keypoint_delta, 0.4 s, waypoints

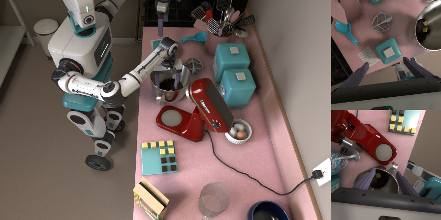R 39 973 816, 1 100 0, -99 1 -11, 78. L 17 918 1213, 0 100 0, -21 0 -98, 128. Base. Camera 1186, 3 82 57, 100 -3 0

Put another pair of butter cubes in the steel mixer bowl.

R441554376497502501498499497 L500500500500500500499500500 B500500500
